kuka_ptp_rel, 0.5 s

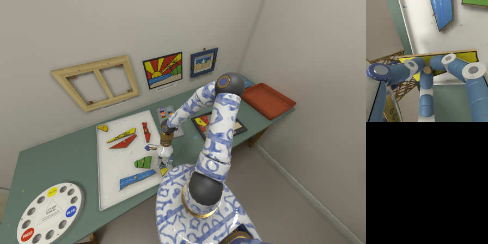R joints 53 51 59 137 -34 36 86, 294 89 87, -29 37 -88, 54 -70 -47, 8, tips 0 -11 146, 13 6 146, -10 5 146. Torso joints 582. Base. Head -29 51. Camera 7 114 800, 55 -31 -78, -48 -87 0

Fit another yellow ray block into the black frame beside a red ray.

PTP_REL {A1 3.64, A2 3.58, A3 2.55, A4 -9.39, A5 -3.52, A6 17.95, A7 -18.88}
GRIP(0.0)
